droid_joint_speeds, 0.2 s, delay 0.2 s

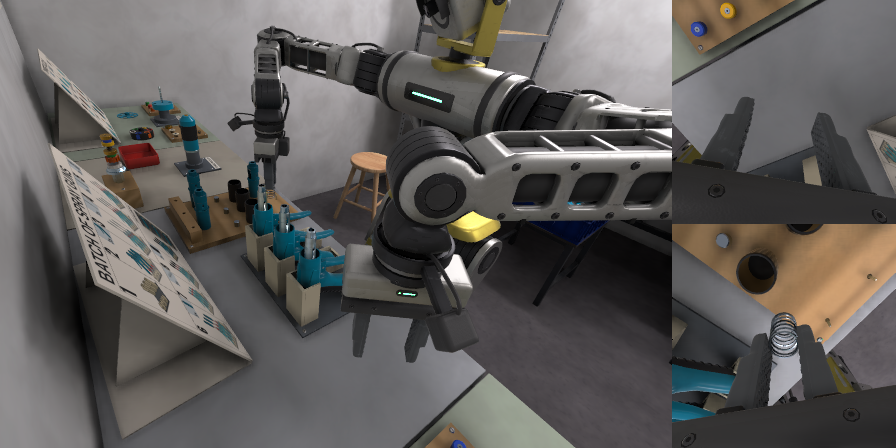R joints 102 67 -112 131 -94 79 -78, 327 -249 111, 0 0 -100, -63 -78 0, 22. L joints 111 54 -112 95 -78 84 -92, 468 290 184, 0 0 -100, 76 -65 0, 48. Torso joints 417. Base. Camera 672 426 497, -54 -63 -56, -80 60 8

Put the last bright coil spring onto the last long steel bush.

[0.20, -0.69, 0.37, -0.55, 0.53, 0.29, 0.27, 0.89, -0.01, 0.00, 0.00, -0.01, 0.00, 0.00, -0.01, 0.57, 0.000, 0.000, 0.000, 0.00]
